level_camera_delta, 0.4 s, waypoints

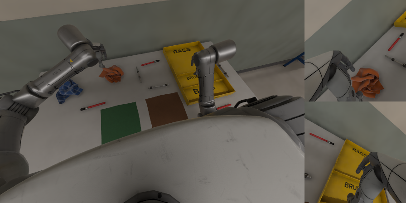R 258 485 463, -1 100 0, -3 0 100, 37, tips 13 13 129, 16 86 127, 7 47 81, -11 44 72. L -288 450 485, -1 100 0, 6 0 -100, 39, tips 13 -14 128, 16 -90 132, 6 -47 81, -11 -44 71. Base. Camera 1462, 0 90 44, 100 0 0

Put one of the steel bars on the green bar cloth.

R578508535501531499481t503513493i501488497m500500500r501500500 L529518514500525500481t503488494i501517491m500500500r500500500
